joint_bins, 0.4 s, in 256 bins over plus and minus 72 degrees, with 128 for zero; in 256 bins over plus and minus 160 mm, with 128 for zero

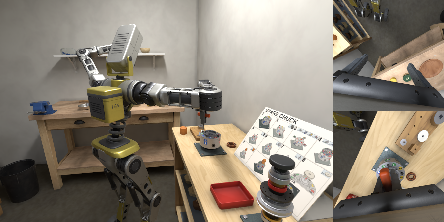R joints 34 91 -30 126 92 -93 124, 311 -372 163, 0 -2 -100, 100 4 0, 15. L joints -3 131 29 102 136 -100 29, 331 316 410, 0 0 -100, 0 100 0, 110. Torso joints 437. Base. Camera -552 -799 509, 74 60 -28, 62 -78 -3

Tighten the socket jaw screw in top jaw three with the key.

129 127 130 128 130 124 151 0 128 128 128 128 128 128 128 255 128 128 128 128
